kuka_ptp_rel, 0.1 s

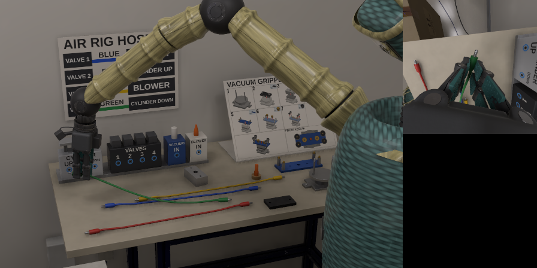R joints 129 11 2 79 -12 -43 -6, 913 -327 966, 13 -1 -99, 13 -99 3, 12. Torso joints 631. Camera 243 1122 1745, 19 -90 -39, -98 -21 0

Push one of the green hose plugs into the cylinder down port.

PTP_REL {A1 0.48, A2 -0.06, A3 -1.62, A4 -0.40, A5 1.86, A6 -0.63, A7 4.07}
GRIP(0.0)
